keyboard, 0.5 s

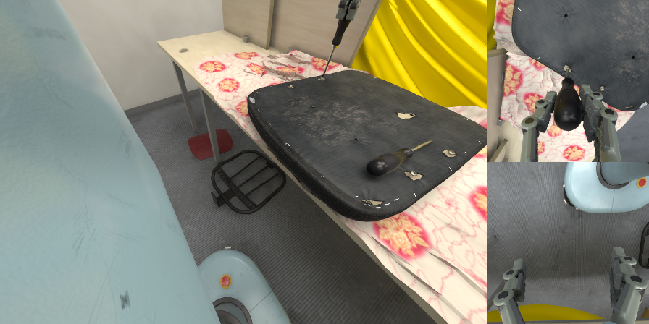R 252 360 -198, 0 100 0, -55 0 83, 104. L 282 91 584, 2 100 3, -61 3 -79, 32. Camera 1078, 0 78 62, 100 0 0

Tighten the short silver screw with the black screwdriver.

L> a1 s1 e18 j1 x9
